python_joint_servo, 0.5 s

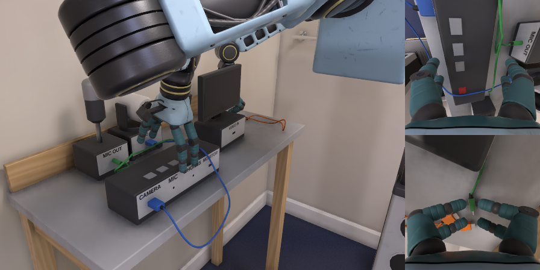R joints 79 37 -111 84 85 -62 26, 491 -185 25, -1 3 -100, 92 40 0, 15, tips 18 -16 109, 19 15 109, -19 16 109, -19 -16 109. L joints 50 72 -76 135 53 -75 -116, 366 231 103, 22 -1 -98, 98 -3 22, 112, tips 18 65 131, 19 -65 131, -19 -65 131, -19 65 131. Torso joints 754. Base. Camera -85 693 417, 56 -73 -40, -79 -61 0
right.servo_j([1.386, 0.646, -1.931, 1.466, 1.491, -1.075, 0.446])
right.gripper.move(0.015)
right.move_thumb(0.018, -0.016, 0.109)
right.move_index(0.019, 0.015, 0.109)
right.move_middle(-0.019, 0.016, 0.109)
right.move_ring(-0.019, -0.016, 0.109)
left.servo_j([0.870, 1.261, -1.327, 2.359, 0.921, -1.313, -2.021])
left.gripper.move(0.112)
left.move_thumb(0.018, 0.065, 0.131)
left.move_index(0.019, -0.065, 0.131)
left.move_middle(-0.019, -0.065, 0.131)
left.move_ring(-0.019, 0.065, 0.131)
torso.move(0.754)
base.move(0.000, 0.000, 0.000)

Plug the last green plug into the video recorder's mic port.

right.servo_j([1.310, 0.607, -1.935, 1.380, 1.468, -1.013, 0.376])
right.move_index(0.019, 0.016, 0.109)
left.servo_j([0.818, 1.225, -1.368, 2.301, 0.824, -1.263, -2.001])
left.move_index(0.019, -0.065, 0.132)
left.move_middle(-0.019, -0.065, 0.132)
left.move_ring(-0.019, 0.064, 0.131)
